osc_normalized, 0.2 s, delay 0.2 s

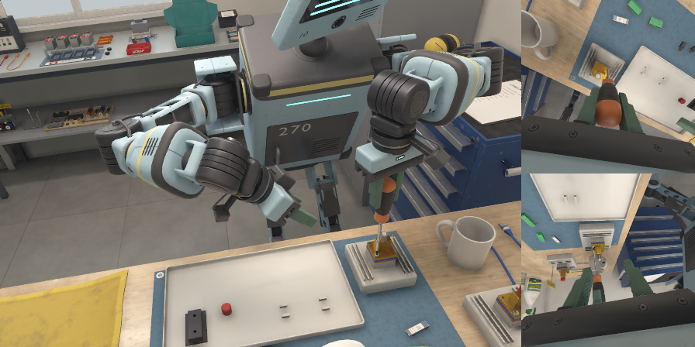R 516 -147 226, -15 64 -75, -97 -23 0, 50. L 534 7 237, 0 1 -100, 24 -97 -1, 29. Base. Camera 1041 -294 740, -78 11 -61, 20 98 -7

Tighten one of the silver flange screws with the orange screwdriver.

[0.000, 0.000, 0.000, 0.000, 0.000, 0.000, 0.10, 0.002, 0.001, 0.043, 0.002, 0.003, 0.075, 0.99, 0.000, 0.000, 0.000]
